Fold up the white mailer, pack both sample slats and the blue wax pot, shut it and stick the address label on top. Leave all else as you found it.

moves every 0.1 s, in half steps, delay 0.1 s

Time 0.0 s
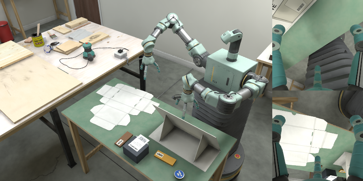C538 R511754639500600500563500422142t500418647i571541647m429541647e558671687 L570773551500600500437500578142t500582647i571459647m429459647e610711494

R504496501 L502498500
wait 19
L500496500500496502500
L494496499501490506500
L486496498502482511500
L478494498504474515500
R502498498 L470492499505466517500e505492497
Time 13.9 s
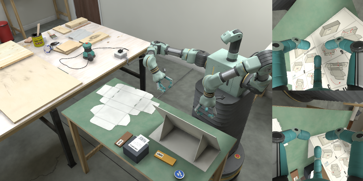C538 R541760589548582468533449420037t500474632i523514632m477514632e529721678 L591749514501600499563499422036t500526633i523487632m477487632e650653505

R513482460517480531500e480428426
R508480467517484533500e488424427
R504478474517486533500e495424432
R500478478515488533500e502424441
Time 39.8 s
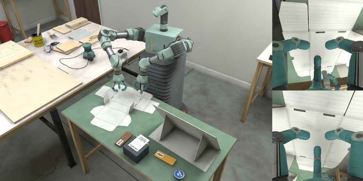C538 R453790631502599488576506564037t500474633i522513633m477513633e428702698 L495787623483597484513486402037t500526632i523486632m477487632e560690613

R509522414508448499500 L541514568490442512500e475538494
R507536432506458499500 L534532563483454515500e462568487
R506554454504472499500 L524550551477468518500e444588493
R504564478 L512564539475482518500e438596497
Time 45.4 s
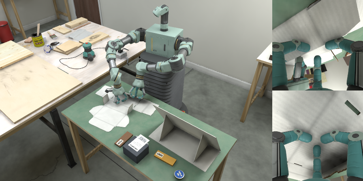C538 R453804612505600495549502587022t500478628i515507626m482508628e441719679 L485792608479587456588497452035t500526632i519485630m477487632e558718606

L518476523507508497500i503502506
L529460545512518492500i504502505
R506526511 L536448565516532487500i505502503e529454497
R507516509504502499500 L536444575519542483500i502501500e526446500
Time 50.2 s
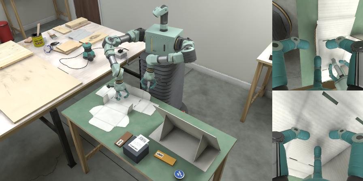C538 R455800619503600494553504585041t500473632i525521638m477513633e436711684 L507779619486597480497480402037t500528634i523487632m478487632e577699605

R492498474i499497497 L462492522505440517500t500498498
R494498475502500498500 L464492522503440517500
R494500477502500498500i500499499 L466498523503444517500i501499500
R494504479502500498500 L468506523501448516500
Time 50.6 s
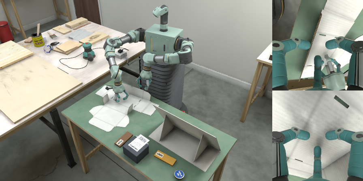C538 R454800614504600495553502585037t500473632i523514633m477513633e439714681 L501778622483596478533484407037t500527633i523487633m477487632e571702605

R496512487 L472526520497462516500
R499520494500500498500 L475548516492478513500e457534505
R500528500 L484554509490490509500
R500530500 L489548504491494507500
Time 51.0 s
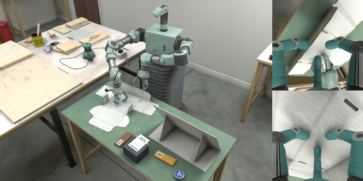C538 R453802611506600497553500585037t500473632i523513632m477513633e442717679 L496782625481594472557488418037t500527632i523487633m477487632e564706606

R502532502 L492530497495494505500
R502538502t500500501i501499503 L492518486497490506500
R502540502t500500502i501499504 L487504469498482510500
R502540502i501499505 L481496456500470514500
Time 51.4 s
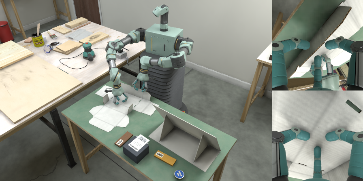C538 R453803611505600496554501584037t500474631i522514629m477513632e442719678 L494788625479592468560486421037t500527632i523487633m477487632e560710606

Ri502498506 L477492445499458518500
Rm501499502 L476494439497452520500
Rt500499504i502498507 L474504437495454519500
Ri502497508 L472516438495462515500i498501500
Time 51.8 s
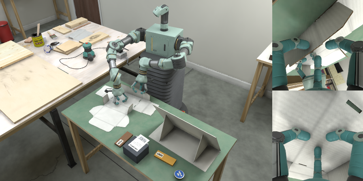C538 R453803610505600496554501584037t500474631i522515629m477514631e443719678 L490787617478590463576492436038t500527632i524486633m477487632e561713606

Rt500498504 L473528445496474510500
Rt500498504i503497508m501498502 L474534453495486505500i496502499
L478536464e485522504
Rt500498504i504497508 L483534471i496501500
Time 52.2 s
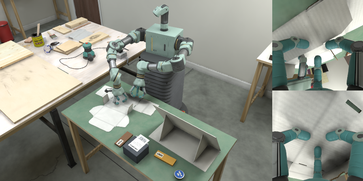C538 R453803610505600496554501584037t500475632i522515630m477514632e443719678 L487790609479588457587496450038t500527632i525486633m477487632e559718606

Ri504497508 L488532478t500501501i498497502
Ri505498508 L492528485500498500500t500498500i497498502m504502499
Rt500499503i506498508m501501501 Lt500496499i494499501m507504497
Rm500502501 Lt500493498i490501500m511506495
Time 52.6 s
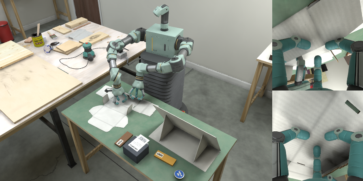C538 R453803610504600495554502584035t500473633i521513631m477511633e443720677 L484793606479587455587496451036t500526631i525490628m477487632e558719606

Ri507499508 Lm508504495
Rm500503501 Lt500496499i494500502m503501498
Ri508499509 Lt500498501i497499504m499499502
L493520491492500501500i499498505m497498503
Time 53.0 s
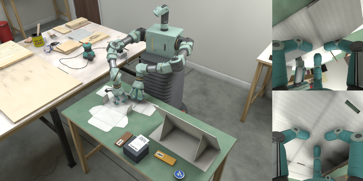C538 R453803610504600496554502584035t500473633i521513632m478512633e443719677 L484793605479587456587496451024t500523630i520491626m487492627e558720606

Ri509500509 L490522488486502502500t500500502i500497505m496498503
Rt500500502m499502500 L488526488482502501500t500499502
Ri510500509 L486528485484500501500t500499501i501497506
Rm498502500 Lm498499501
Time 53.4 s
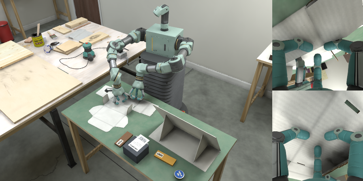C538 R453803611504600495554502584035t500473633i521512632m478513633e443719677 L484793605478584451586494450026t500523631i519492625m483490631e556720607

Rt500501502i511501509 L489526482i502495508
Ri511502509m499499500 L491526482t500499500
Ri512503509
Rt500501501 Lt500499501i502494509
Ri513504509m501499499 Lm499499501
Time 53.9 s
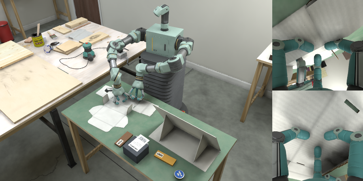C538 R453803611504600495554502584036t500473633i521511632m476514633e443720677 L483793606477582448586493450028t500525632i519494623m482489631e555719607

Rt500501501 L494520485500498500500
Ri514505509 L500506488508500499500
Rt500501501 L509488497517504497500
Ri514505510 L518470511521508495500
Ri515505511 L527454531521516494500t500502500i503495506m497498500
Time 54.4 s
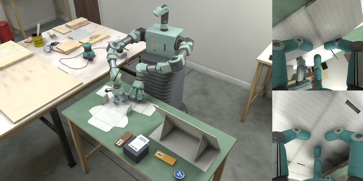C538 R453803610504600496554501584035t500475632i522513631m477513632e443719677 L484792606477586454586495449029t500523633i520491628m481489632e557719606

L534446552518528489500t500503500i503495504m496498500
R503534507i515503511 L537444567519538485500i504496503
R503530507t500498503m500500501 L527460553513532486500
Rt500497503i516503511 L515478531
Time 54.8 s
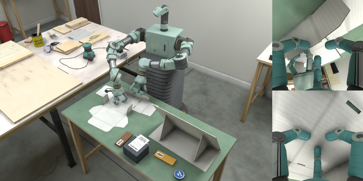C538 R453803610504600497554501584035t500475632i522514631m477513632e443719677 L490784614477592467576496436037t500526633i523486633m477487632e564713605

hold
Ri516503510 L501498504502502498500i499501499
Rt500497502
hold
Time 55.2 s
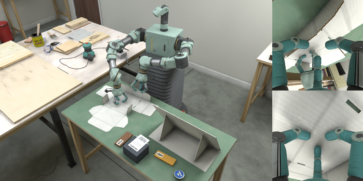C538 R453803610504600497554500584035t500475633i522513631m477513633e443719677 L491782617478593470573496432038t500526633i524485634m477487632e565711605

R500500500500500500500t500496502i516503510
hold
hold
Rt500501499i513503507
